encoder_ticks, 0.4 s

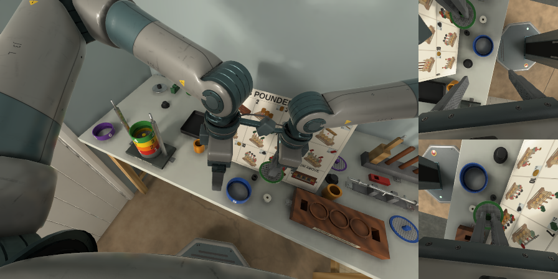R joints 98 40 -109 136 -96 76 13, 422 -163 114, 0 0 -100, 99 -13 0, 14. L joints 105 16 -98 135 -82 77 30, 362 18 197, 0 0 -100, -100 -5 0, 106. Torso joints 704. Base. Head 8 52. Camera 131 10 622, 61 9 -79, 14 -99 0
3168,2498,806,3593,961,2912,2201,14,3248,2229,936,3581,1119,2929,2386,106,704,0,0,2048,2140,2640

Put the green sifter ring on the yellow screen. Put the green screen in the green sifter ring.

3168,2499,806,3593,960,2911,2200,9,3248,2228,936,3580,1119,2930,2387,106,704,-18,4,2170,2140,2640
